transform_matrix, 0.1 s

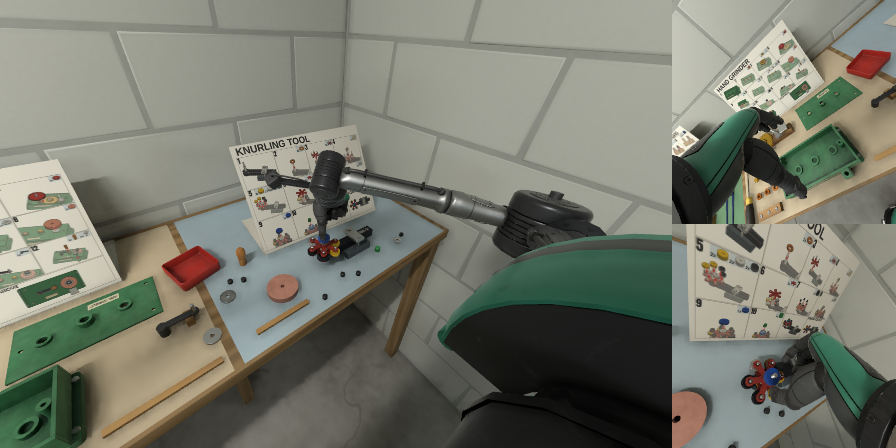R 503 -347 975, -1 0 -100, 75 -66 -1, 28, tips 15 17 124, 15 76 125, 7 44 75, -10 40 66, -21 39 60. L 439 264 1102, 0 0 -100, -100 0 0, 96, tips 15 12 123, 21 -106 124, 4 -106 125, -13 -107 122, -28 -104 102. Base. Head -38 34. Camera 102 -54 1368, 61 -50 -61, -61 -79 4
right matrix: 0.661 0.750 -0.007 0.503 0.750 -0.661 0.001 -0.347 -0.004 -0.006 -1.000 0.975; gripper: 0.028; thumb: 0.015 0.017 0.124; index: 0.015 0.076 0.125; middle: 0.007 0.044 0.075; ring: -0.010 0.040 0.066; little: -0.021 0.039 0.060
left matrix: 0.000 -1.000 -0.001 0.439 -1.000 0.000 0.000 0.264 0.000 0.001 -1.000 1.102; gripper: 0.096; thumb: 0.015 0.012 0.123; index: 0.021 -0.106 0.124; middle: 0.004 -0.106 0.125; ring: -0.013 -0.107 0.122; little: -0.028 -0.104 0.102
base: 0.000 0.000 0.000
head: -0.657 0.598

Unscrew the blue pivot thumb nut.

right matrix: 0.662 0.750 -0.005 0.503 0.750 -0.662 0.000 -0.347 -0.003 -0.003 -1.000 0.968; little: -0.021 0.039 0.059
head: -0.654 0.597
